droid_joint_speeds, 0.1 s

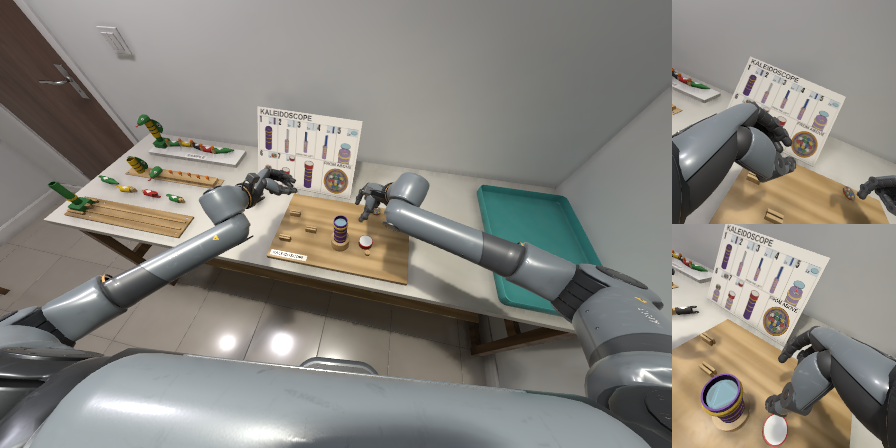R joints 40 46 -61 104 34 -51 75, 589 -33 153, -9 38 -92, 100 7 -6, 36, tips 17 9 124, 26 78 125, 6 44 75, -13 40 66. L joints 7 59 -33 115 12 -27 112, 596 185 229, 35 -74 -57, -90 -43 0, 16, tips 17 -31 124, 25 -64 125, 6 -63 124, -13 -40 66. Torso joints 741. Base. Head 5 54. Camera 123 7 706, 58 5 -81, 9 -100 0

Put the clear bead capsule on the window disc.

[-0.33, -0.05, 0.24, -0.19, -0.32, 0.22, 0.48, 0.65, 0.000, 0.000, 0.000, 0.000, 0.000, 0.000, 0.000, 0.000, 0.000, 0.000, 0.000, 0.000, 0.00, 0.00, 0.00, 0.00, 0.00, 0.00, 0.00, 0.83, 0.000, 0.000, 0.000, 0.000, 0.000, 0.000, 0.000, 0.000, 0.000, 0.000, 0.000, 0.000, 0.000, 0.000, 0.000, 0.00, 0.00, 0.00]
